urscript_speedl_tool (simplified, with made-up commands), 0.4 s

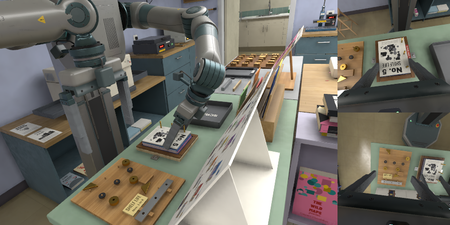R -172 245 446, 0 100 0, 54 0 84, 128. L -20 387 632, -43 87 25, 50 0 86, 107. Camera 431, -5 42 90, 99 11 0

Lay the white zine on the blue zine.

right: speedl(in_tool([0.000, 0.000, 0.000, 0.00, 0.00, 0.00]), a=5)
right: rq_move(0)
left: speedl(in_tool([0.000, -0.001, 0.001, 0.00, 0.00, 0.00]), a=5)
left: rq_move(12)
